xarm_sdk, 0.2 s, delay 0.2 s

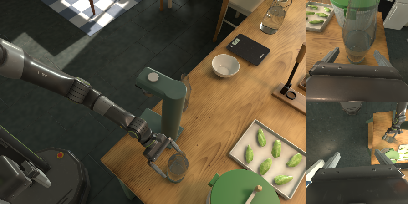R 599 81 630, 0 0 -100, 0 100 0, 110. L 676 477 108, 82 7 -57, 9 -100 0, 110. Camera 826 194 1097, -35 39 -85, 74 67 0
right.set_servo_cartesian([599.5, 81.2, 630.1, -179.9, -0.2, -180.0])
right.set_gripper_position(850)
left.set_servo_cartesian([675.9, 476.9, 107.6, 180.0, -55.2, 5.0])
left.set_gripper_position(850)

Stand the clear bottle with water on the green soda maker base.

right.set_servo_cartesian([598.9, 81.5, 631.3, -179.9, -0.2, -180.0])
left.set_servo_cartesian([705.4, 480.6, 95.5, 179.9, -55.1, 5.0])
left.set_gripper_position(541)
